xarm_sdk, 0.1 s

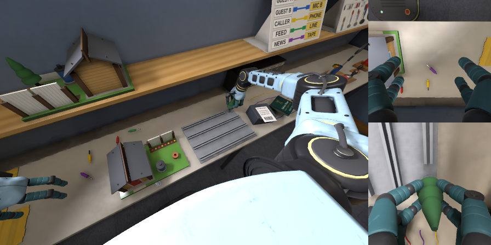R 480 -554 838, 8 0 -100, 100 -1 8, 19, tips 19 -17 130, 19 18 131, -19 18 131, -19 -17 131. L 326 329 993, 0 0 -100, 1 100 0, 88, tips 18 52 131, 19 -52 131, -19 -52 131, -19 52 131. Base. Head -26 54. Camera 118 -33 1413, 52 -26 -81, -44 -90 0
right.set_servo_cartesian([480.5, -554.5, 837.7, 175.5, -0.1, 89.4])
right.set_gripper_position(142)
right.move_thumb(18.7, -16.7, 130.0)
right.move_index(18.6, 18.1, 131.2)
right.move_middle(-18.6, 18.3, 130.6)
right.move_ring(-18.6, -16.9, 131.5)
left.set_servo_cartesian([326.3, 329.2, 992.9, -180.0, -0.2, 179.4])
left.set_gripper_position(671)
left.move_thumb(18.5, 52.1, 130.9)
left.move_index(18.6, -52.3, 131.2)
left.move_middle(-18.6, -52.1, 131.0)
left.move_ring(-18.6, 51.7, 131.2)
base.move(0.0, 0.0, 0.0)
head.move(-26.1, 54.4)

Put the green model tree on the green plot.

right.set_servo_cartesian([478.8, -549.3, 859.7, 175.6, -0.2, 89.4])
right.set_gripper_position(20)
right.move_thumb(18.6, -8.6, 127.4)
right.move_index(18.6, 3.1, 126.2)
right.move_middle(-18.6, 5.3, 126.6)
right.move_ring(-18.6, -1.9, 125.5)
left.set_servo_cartesian([326.3, 329.3, 992.9, -179.9, -0.1, 179.4])
left.set_gripper_position(673)
left.move_thumb(18.5, 51.5, 130.9)
left.move_index(18.6, -52.7, 131.4)
left.move_middle(-18.6, -51.7, 131.0)
left.move_ring(-18.6, 51.5, 131.1)
base.move(0.0, 0.1, 0.0)
